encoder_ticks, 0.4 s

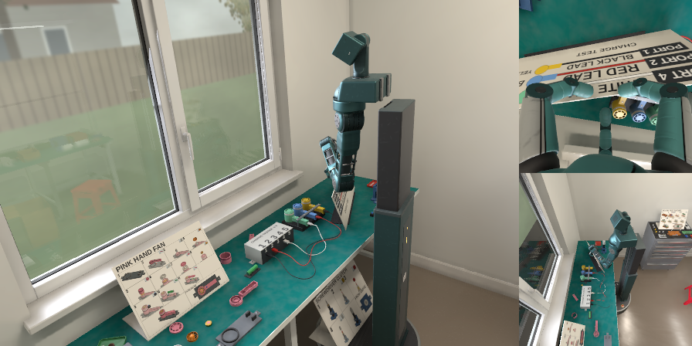R joints 48 10 116 -37 -104 -130, 268 -307 963, 0 0 -100, 41 91 0, 41, tips 0 -28 136, 25 14 136, -25 15 136. Torso joints 764. Base. Camera -493 1473 1803, 55 -75 -37, -83 -55 -10
2594,2159,3371,1623,868,564,41,0,-28,136,25,14,136,-25,15,136,764,0,0,2048

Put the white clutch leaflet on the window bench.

2710,2113,3503,1647,786,626,41,0,-28,136,25,14,136,-26,15,136,764,0,0,2048
